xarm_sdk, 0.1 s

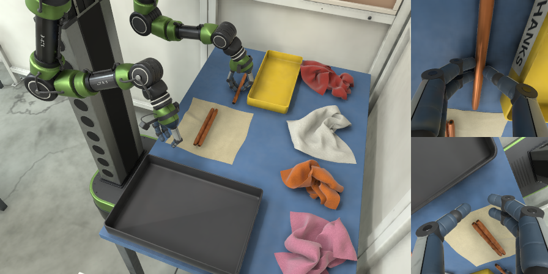R 316 -223 97, 0 0 -100, -90 44 0, 25, tips 0 -21 145, 12 21 147, -12 21 147. L 425 193 17, 2 0 -100, 100 5 2, 9, tips 0 13 144, 12 -13 146, -12 -13 146. Base. Camera 672 -813 892, -24 61 -75, 93 37 0
right.set_servo_cartesian([315.8, -223.4, 97.2, 179.8, 0.1, -115.8])
right.set_gripper_position(168)
right.move_thumb(0.0, -21.4, 145.4)
right.move_index(11.5, 20.6, 146.5)
right.move_middle(-11.5, 20.7, 146.5)
left.set_servo_cartesian([425.3, 193.2, 16.8, 178.6, 0.2, 93.0])
left.set_gripper_position(62)
left.move_thumb(0.0, 12.9, 144.2)
left.move_index(11.5, -13.2, 146.1)
left.move_middle(-11.5, -13.4, 146.1)
base.move(0.0, 0.0, 0.0)

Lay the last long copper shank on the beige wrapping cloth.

right.set_servo_cartesian([315.9, -223.2, 97.3, 179.7, 0.1, -115.8])
right.set_gripper_position(169)
right.move_thumb(0.0, -21.3, 145.4)
right.move_index(11.5, 21.2, 147.0)
right.move_middle(-11.5, 21.0, 147.0)
left.set_servo_cartesian([424.1, 192.5, 30.3, 178.6, 0.2, 93.0])
left.set_gripper_position(0)
left.move_thumb(0.0, -6.1, 134.9)
left.move_index(11.5, 2.9, 139.2)
left.move_middle(-11.5, 3.1, 139.3)
base.move(-0.1, -0.1, 0.0)
